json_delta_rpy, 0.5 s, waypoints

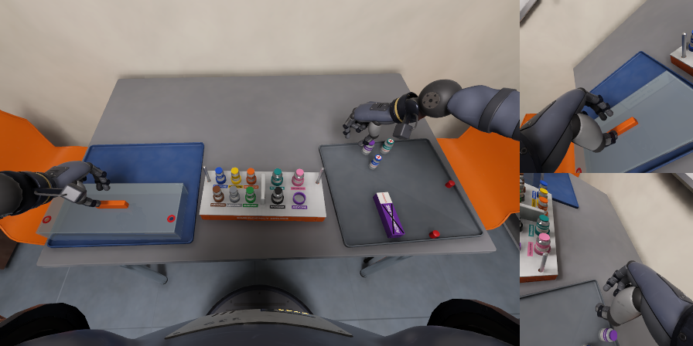R 558 -270 856, 2 2 -100, 66 75 2, 14, tips 15 27 124, 15 68 125, 6 43 74, -10 40 66, -21 39 60. L 385 379 865, 0 0 -100, -100 0 0, 26, tips 15 -26 124, 24 -67 125, 7 -67 126, -10 -40 66, -21 -39 60. Base. Head -1 58. Camera 119 -1 1375, 53 0 -85, -1 -100 0

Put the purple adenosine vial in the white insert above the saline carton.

{"right": {"position": {"x": 47.3, "y": -84.3, "z": -34.7}, "rotation": {"roll": -0.9, "pitch": 0.8, "yaw": 0.0}, "thumb": {"thumb_x": -0.2, "thumb_y": -0.2, "thumb_z": 0.0}, "index": {"index_x": -0.2, "index_y": -0.3, "index_z": 0.0}, "middle": {"middle_x": -0.2, "middle_y": -0.4, "middle_z": -0.4}, "ring": {"ring_x": 0.0, "ring_y": -0.1, "ring_z": 0.7}, "little": {"little_x": 0.7, "little_y": -0.2, "little_z": -0.4}}, "left": {"position": {"x": 0.0, "y": -0.1, "z": -0.1}, "thumb": {"thumb_x": 0.2, "thumb_y": 0.5, "thumb_z": 0.1}, "index": {"index_x": 0.0, "index_y": -0.1, "index_z": 0.0}, "middle": {"middle_x": -0.1, "middle_y": 0.3, "middle_z": 0.0}, "ring": {"ring_x": 0.0, "ring_y": 0.0, "ring_z": 0.2}, "little": {"little_x": 0.2, "little_y": 0.0, "little_z": 0.0}}, "head": {"pan": -0.1, "tilt": 0.0}}
